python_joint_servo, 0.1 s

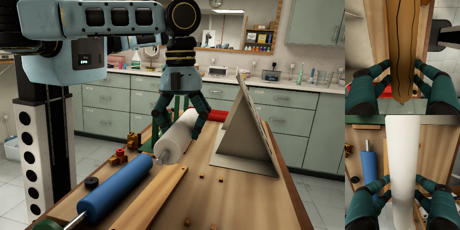R joints 96 52 -90 81 -90 90 -152, 565 -320 173, 10 0 -100, 100 1 10, 42, tips 19 -28 130, 19 30 131, -19 30 131, -19 -28 131. L joints 101 29 -86 98 -80 98 -109, 451 71 219, 0 1 -100, -100 -1 0, 42, tips 18 29 130, 19 -30 131, -19 -30 131, -19 29 131. Torso joints 656. Base. Camera 666 -779 340, -25 93 -28, 96 28 6
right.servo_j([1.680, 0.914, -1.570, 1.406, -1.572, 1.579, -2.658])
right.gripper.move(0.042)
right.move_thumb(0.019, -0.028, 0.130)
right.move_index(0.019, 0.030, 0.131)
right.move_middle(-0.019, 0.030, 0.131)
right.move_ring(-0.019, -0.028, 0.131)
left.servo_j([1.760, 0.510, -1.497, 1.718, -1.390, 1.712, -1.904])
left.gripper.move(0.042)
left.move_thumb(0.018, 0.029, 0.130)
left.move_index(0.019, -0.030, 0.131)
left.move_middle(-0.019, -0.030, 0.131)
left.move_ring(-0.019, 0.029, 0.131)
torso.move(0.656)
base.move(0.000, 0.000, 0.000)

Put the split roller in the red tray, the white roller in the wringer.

right.servo_j([1.731, 1.033, -1.542, 1.606, -1.532, 1.664, -2.575])
right.gripper.move(0.027)
right.move_thumb(0.019, 0.001, 0.118)
right.move_index(0.019, -0.015, 0.108)
right.move_middle(-0.019, -0.015, 0.108)
right.move_ring(-0.019, 0.015, 0.108)
left.servo_j([1.760, 0.729, -1.470, 1.869, -1.372, 1.741, -1.959])
left.gripper.move(0.027)
left.move_thumb(0.018, -0.001, 0.118)
left.move_index(0.019, 0.015, 0.108)
left.move_middle(-0.019, 0.015, 0.108)
left.move_ring(-0.019, -0.016, 0.108)
